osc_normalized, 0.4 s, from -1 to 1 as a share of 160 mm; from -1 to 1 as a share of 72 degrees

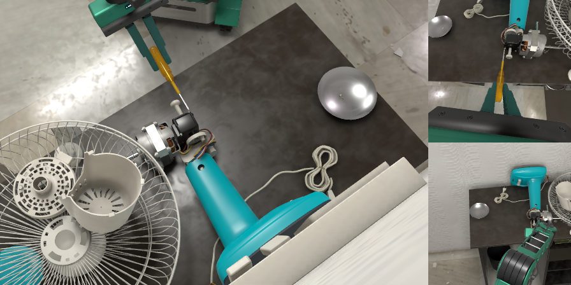R 943 175 57, 22 34 -91, 62 -77 -14, 17. Camera 1404 372 901, -34 -6 -94, -17 98 0

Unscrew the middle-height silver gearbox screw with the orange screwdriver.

[0.009, -0.013, -0.005, 0.315, 0.261, -0.009, 1.00]
